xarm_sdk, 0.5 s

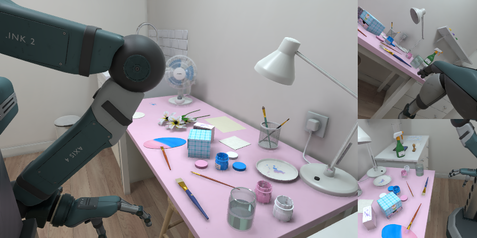R 22 -282 28, -6 -47 -88, -21 -86 47, 96, tips 15 -12 123, 21 106 124, 4 106 125. Camera -411 -247 470, 87 -34 -36, -36 -93 1
arm.set_servo_cartesian([22.1, -282.0, 28.3, 151.8, -2.8, -12.3])
arm.set_gripper_position(850)
arm.move_thumb(15.0, -12.0, 123.1)
arm.move_index(21.2, 105.6, 124.3)
arm.move_middle(4.0, 106.3, 125.3)

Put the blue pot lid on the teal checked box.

arm.set_servo_cartesian([39.7, -328.3, 45.8, 155.9, -2.2, -7.7])
